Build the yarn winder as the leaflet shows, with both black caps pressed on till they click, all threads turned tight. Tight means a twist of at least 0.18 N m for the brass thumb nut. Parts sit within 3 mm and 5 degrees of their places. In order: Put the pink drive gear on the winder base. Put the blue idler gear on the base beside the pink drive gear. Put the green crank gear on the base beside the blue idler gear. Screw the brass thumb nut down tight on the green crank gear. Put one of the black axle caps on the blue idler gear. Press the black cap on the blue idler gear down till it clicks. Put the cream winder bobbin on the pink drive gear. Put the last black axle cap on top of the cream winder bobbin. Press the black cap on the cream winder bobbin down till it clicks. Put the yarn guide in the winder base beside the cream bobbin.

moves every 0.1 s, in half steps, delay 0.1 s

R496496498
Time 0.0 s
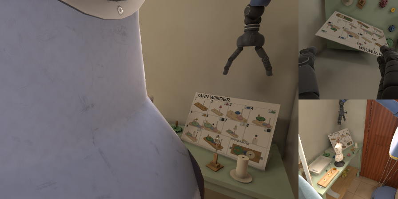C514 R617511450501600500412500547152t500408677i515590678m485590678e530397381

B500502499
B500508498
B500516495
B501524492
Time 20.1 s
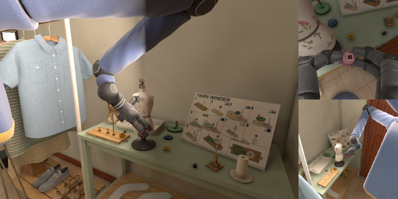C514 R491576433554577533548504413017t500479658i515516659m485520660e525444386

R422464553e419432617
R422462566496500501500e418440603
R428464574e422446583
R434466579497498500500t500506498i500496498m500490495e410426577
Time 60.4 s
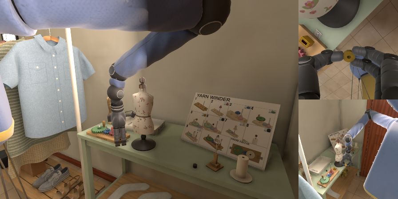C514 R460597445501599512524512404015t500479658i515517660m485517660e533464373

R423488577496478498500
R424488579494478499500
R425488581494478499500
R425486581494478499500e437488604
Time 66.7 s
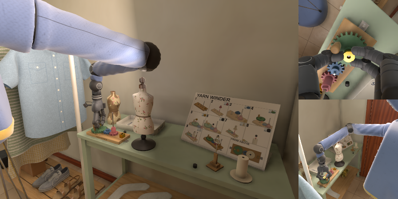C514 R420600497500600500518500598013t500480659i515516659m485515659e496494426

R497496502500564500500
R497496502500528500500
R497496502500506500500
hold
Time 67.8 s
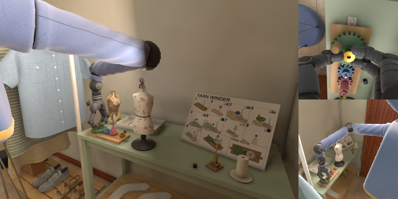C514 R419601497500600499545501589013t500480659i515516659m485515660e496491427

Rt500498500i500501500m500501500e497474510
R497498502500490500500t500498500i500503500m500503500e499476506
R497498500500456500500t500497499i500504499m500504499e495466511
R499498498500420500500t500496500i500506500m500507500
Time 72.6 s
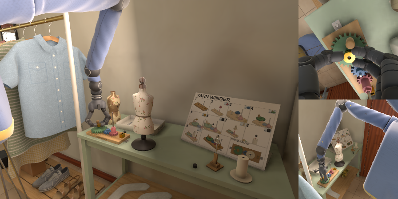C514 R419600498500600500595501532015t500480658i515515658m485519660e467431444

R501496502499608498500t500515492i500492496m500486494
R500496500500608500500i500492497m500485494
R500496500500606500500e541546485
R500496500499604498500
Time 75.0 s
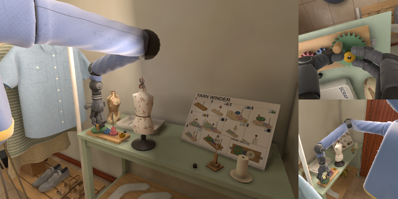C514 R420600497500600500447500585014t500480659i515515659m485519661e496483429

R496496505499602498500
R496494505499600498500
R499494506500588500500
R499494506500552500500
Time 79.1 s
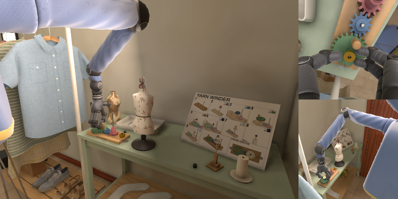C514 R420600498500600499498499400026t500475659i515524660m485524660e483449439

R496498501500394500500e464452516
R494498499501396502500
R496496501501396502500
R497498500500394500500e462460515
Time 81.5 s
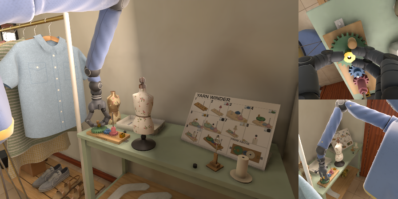C514 R419600498500600499590500544014t500480658i515516659m485518660e467431445

R500496503499602498500t500512493i500492496m500488494
R500496503500606500500
R500496503500606500500t500514493i500490496m500486494
R501496502500606500500
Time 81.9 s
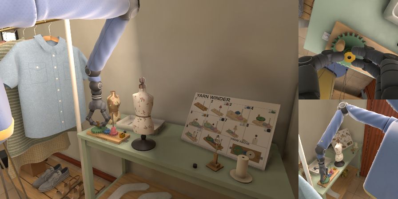C514 R419600498500600499596500471014t500481658i515516659m485518660e477441441

R501496502499606498500e537550486
R500496500499606498500
R500496500499606498500e528546487
R500498500500604500500
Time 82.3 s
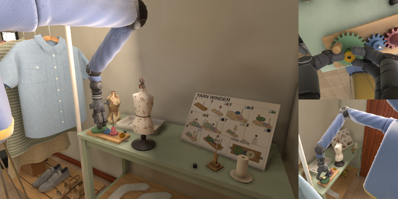C514 R420600498500600499556500417013t500481658i515515659m485518660e483449439

R500496500502606499500
R502496499500606500500e522544487
R499496498499604498500
R499496498499604498500
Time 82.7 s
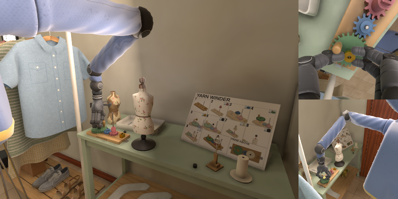C514 R420600498500600500473500404013t500481658i515515660m485518661e489460435

R499496498500604500500
R499496498500602500500e518542487
R499496498500596500500
R496496498499592498500
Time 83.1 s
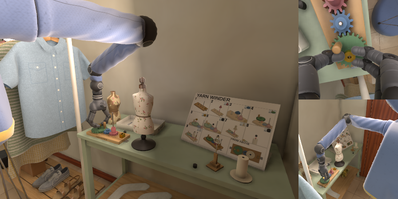C514 R420600498500600500415500447013t500481658i515516660m485518661e493469432

R496496498500592500500m500485492e505520497
R497496500500596500500
R496496501500598500500
R496496501500600500500e507542490
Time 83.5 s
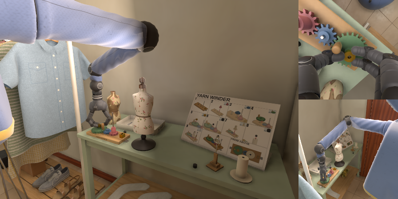C514 R420600497500600500401500513013t500481658i515516660m485518661e495475431

R496496501499600498500
R496496501499600498500e503536493
R494496502500602500500
R494496502500602500500e504534492
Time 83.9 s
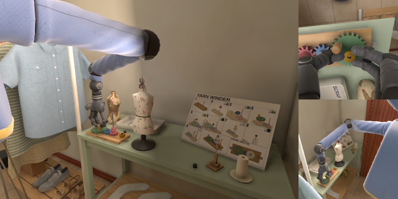C514 R420600497500600500435500576013t500481658i515515660m485517661e496483429

R495496503500602500500
R495496503500602500500
R495496503500600500500e498528497
R497496502500582500500
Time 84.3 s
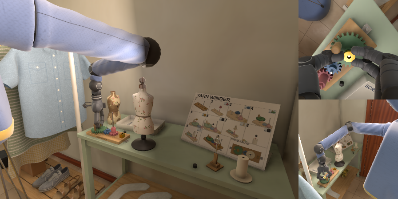C514 R419600497500600500504500600013t500480658i515515660m485517660e496490427

R498496504500544500500
hold
hold
hold
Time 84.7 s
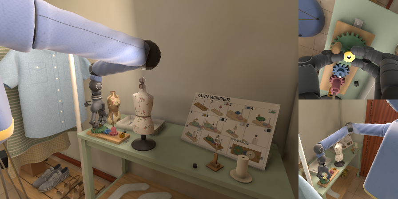C514 R419600497500600500524500597013t500480658i515515660m485517660e496492427

R497498500500500500500
hold
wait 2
R497498500500500500500
hold
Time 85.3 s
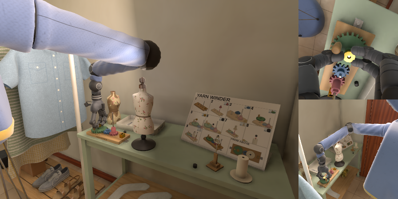C514 R419601497500600500524500597013t500480658i515515660m485517660e496492427

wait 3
R498496501499498498500t500507496i500495497m500493496e500488503
R498494504t500499500i500499500m500499500e497478507
R498494504500496500500t500499500i500501500m500501500e495470511
R498496501500490500500t500498500i500503500m500503500e497470510
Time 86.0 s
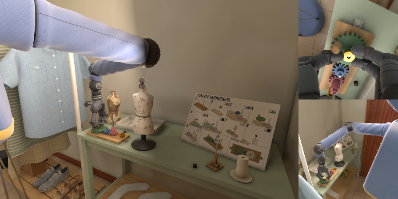C514 R419600498500600500522500597016t500478659i515515660m485517661e496488428

R499496498500458500500t500498500i500504500m500504500e499472506
R499496498500422500500t500496500i500508500m500506500
R499496498500402500500t500496500i500508500m500505499e497466507
R499500498500400500500i500505500
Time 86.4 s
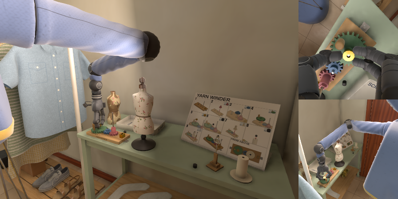C514 R420600497500600500475500597026t500474659i515522660m485523661e495481430

R500498500500398500500t500501500i500501500m500501500
R500498500500400500500e491466511
R500498500500400500500m500499500
R498498501500400500500
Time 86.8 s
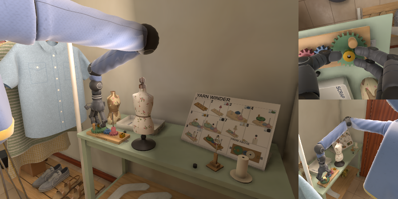C514 R420600497500600500417500555026t500475659i515524660m485524661e494473431

R498498501500400500500e491460511
R500496503500406500500e491470509
R498498501500410500500
R498498501500408500500
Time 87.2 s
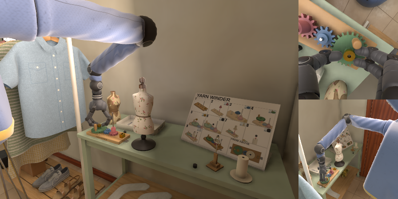C514 R420600498500600499401500488026t500475659i515524660m485523660e492466433

R498498501500402500500
R498498501500398500500
R497498500500396500500
R497496502501394502500e479456512
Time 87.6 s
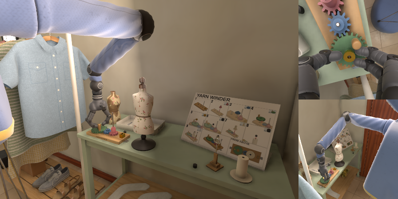C514 R420600498500600499434500425026t500475659i515524660m485523660e489459436

R496498501500396500500
R498498501502396499500
R496498501500394500500e473458514
R496498501500394500500
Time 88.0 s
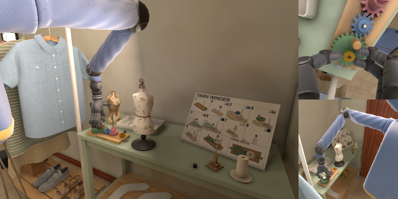C514 R420600498500600500495500400026t500475659i515524660m485523660e485451438

R496498501501394502500e464454516
R496498498501394502500
R497496500500396500500
R496496498500394500500
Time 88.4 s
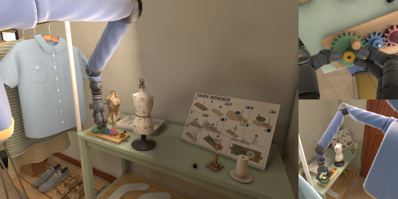C514 R420600498500600500567500425026t500475659i515524660m485523660e477441441

R496498501500394500500e457458516
R497498500501394502500
R496498498500394500500e452460515
R497498495500392500500
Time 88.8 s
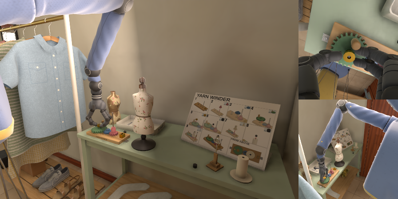C514 R419600498500600500600500503026t500475659i515524660m485523660e465429445

R497498495500390500500e440458516
R498498497501394502500
R497496500500430500500
R500496500500472500500
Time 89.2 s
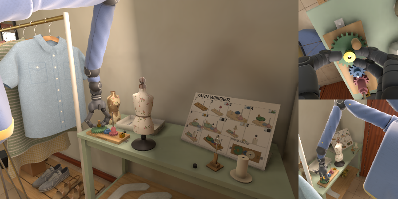C514 R419600498500600500574500567026t500475659i515524660m485523660e454422448

hold
hold
R497500500t500503500i500496500m500497500e513510498
Rt500505500i500495500m500495500e522518496
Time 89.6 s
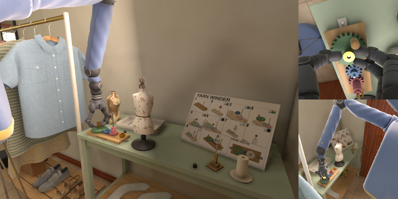C514 R419600498500600500573500568025t500476659i515523660m485523660e455422448

R497500500500502500500i500495500m500495500e528520495
R499500498t500504500i500495500m500500499e528522495
R499500498500502500500t500498500i500495500m500501500e527522496
R497500500500510500500t500501498i500498499m500497499e534528493
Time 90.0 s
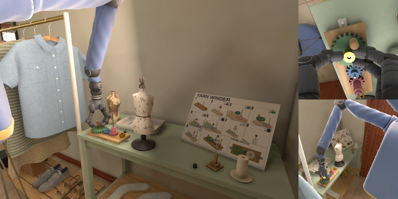C514 R419600498500600500574500567018t500479659i515518661m485522660e460425446

R498500501500542500500t500507496i500495497m500491497e552544487
R498500501499578498500t500509495m500491496
R500498500499600498500t500507497m500492497
R498496501499606498500t500508496i500496498m500492497
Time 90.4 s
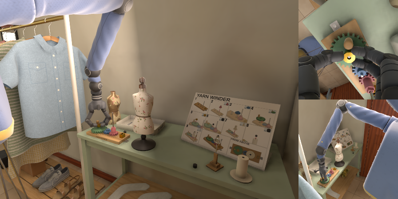C514 R419601498500600499594500535015t500480658i515516659m485519660e468432444

R498496501500604500500t500510495i500494497m500491496
R500498500500604500500t500511494i500493496m500489495
R500498500500606497500t500512493i500491495m500488494
R500496500499606498500e531546488
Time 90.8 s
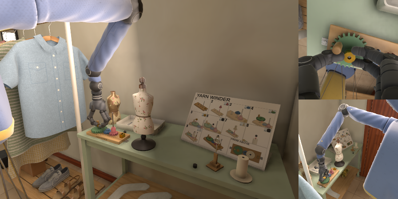C514 R419601499500600499591500460014t500481658i515515659m485518660e478442441

R500496500500606500500t500514493i500490496m500486494
R500496500500606500500
R500496500500606500500
R499496498499606498500e525548487
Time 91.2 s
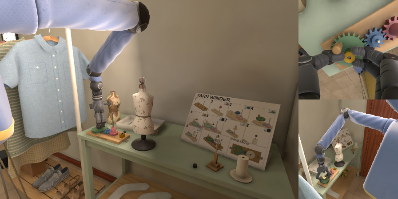C514 R420601499499600499528500404013t500481658i515515659m485518660e487455437

R499496498499606498500
R499496498500606497500
R499496498502604499500
R499496498500596500500
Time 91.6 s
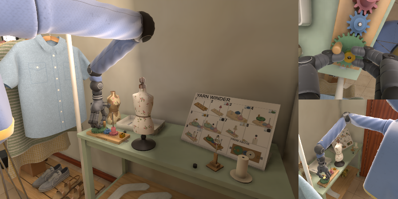C514 R420601498500600500453500412013t500481658i515515660m485518660e491465434

R497496500500592500500e508522494
R497498500499592498500
R496496498499596498500e503522498
R496496498500600500500
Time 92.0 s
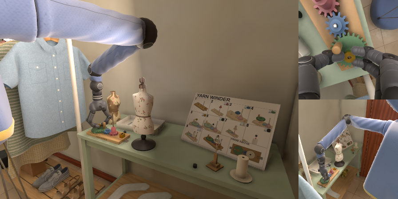C514 R420601498500600499412500453013t500481658i515515660m485518660e493469433

R496496501500602500500e509534491
R496496501500602500500
R496496501500600500500
R496496501500602500500
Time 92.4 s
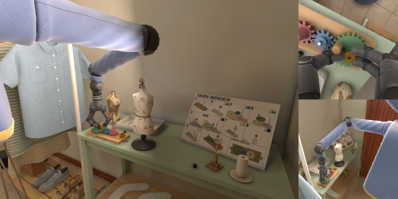C514 R420601497500600500406500533013t500481658i515515660m485518661e496479430

R496496501499602498500e503534493
R495496503499602498500
R495496503500602500500
R495496503500600500500e501530494
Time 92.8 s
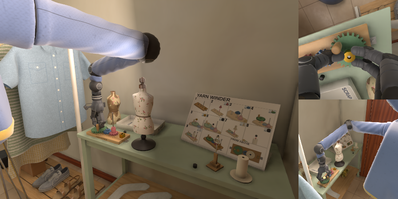C514 R420601497500600500453500588013t500481659i515515660m485518660e496486428

R498496504500602500500
R498496504500600500500
R498496504500580500500
R498496504500540500500
